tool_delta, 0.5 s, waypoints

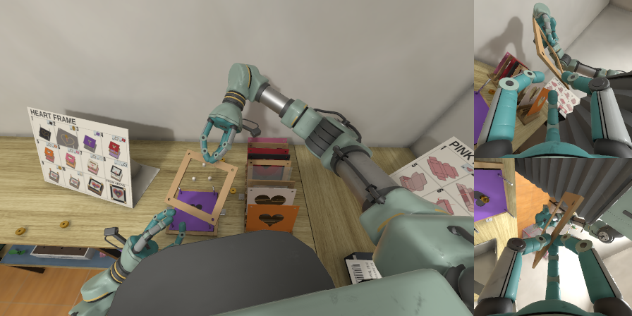R -66 380 320, -36 48 -80, -19 -88 -44, 0, tips 0 -11 145, 5 4 145, -5 4 145. L -160 473 191, 71 -42 57, -19 -89 -42, 33, tips 0 24 147, 21 -12 146, -21 -12 146. Base. Camera 669, 0 76 64, 100 0 0

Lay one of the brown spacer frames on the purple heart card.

R499500500499499500522t500522486i474485478m526485476 L499501501499499501499t500500500i500500500m500500500 B500499500
